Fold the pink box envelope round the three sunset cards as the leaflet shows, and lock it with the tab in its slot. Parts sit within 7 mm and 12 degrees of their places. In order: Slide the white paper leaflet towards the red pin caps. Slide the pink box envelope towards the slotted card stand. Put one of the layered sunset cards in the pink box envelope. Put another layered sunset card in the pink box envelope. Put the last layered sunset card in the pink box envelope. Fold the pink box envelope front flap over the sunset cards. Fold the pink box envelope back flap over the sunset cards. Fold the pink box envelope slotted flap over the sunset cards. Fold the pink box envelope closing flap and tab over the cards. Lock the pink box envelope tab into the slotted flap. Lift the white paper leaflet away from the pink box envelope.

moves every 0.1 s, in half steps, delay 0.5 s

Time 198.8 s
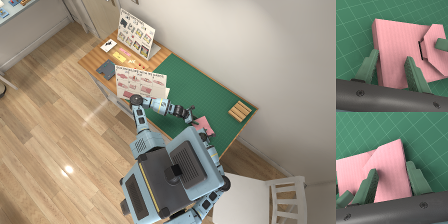C566 R550888375538582543541527413049e559846280 L533889399570570487508475403045e420832417

hold
hold
R500502504493500497500
R499504506487500494500
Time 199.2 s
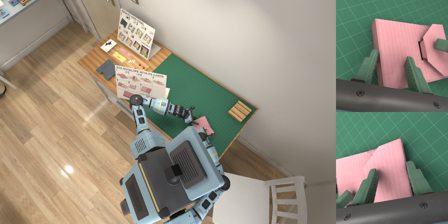C566 R550888375538581544541528413049e559846280 L533889399570570487507475403045e420832417

hold
hold
hold
hold
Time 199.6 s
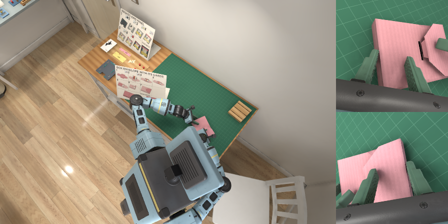C566 R550888375538581545541529413049e559847279 L533889399570570487508475403045e420832417

hold
R502502501496500498500
R502504501493500497500
R501506503491500496500
